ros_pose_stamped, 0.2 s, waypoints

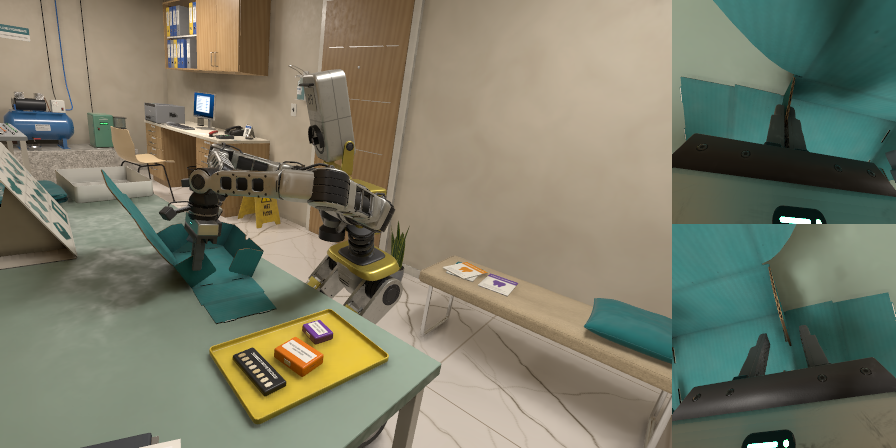R 482 -104 55, 53 0 -85, -1 -100 0, 42. L 524 124 66, 13 0 -99, -1 -100 0, 2. Base. Camera 748 975 476, -57 -76 -31, -82 57 10
right_pose: {position: {x: 0.4823, y: -0.1038, z: 0.0552}, orientation: {x: 0.962, y: -0.004, z: 0.274, w: 0.000}}
right_gripper: {position: 0.0423}
left_pose: {position: {x: 0.5240, y: 0.1243, z: 0.0660}, orientation: {x: -0.998, y: 0.004, z: -0.067, w: 0.001}}
left_gripper: {position: 0.0024}
base: {forward: 0.0000, left: 0.0000, turn_left: 0.000}

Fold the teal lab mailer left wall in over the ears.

right_pose: {position: {x: 0.4453, y: -0.1023, z: 0.0436}, orientation: {x: 0.970, y: -0.004, z: 0.242, w: 0.000}}
left_pose: {position: {x: 0.5070, y: 0.1251, z: 0.0582}, orientation: {x: -0.980, y: 0.003, z: -0.198, w: 0.000}}
left_gripper: {position: 0.0000}
base: {forward: -0.0001, left: 0.0000, turn_left: 0.000}
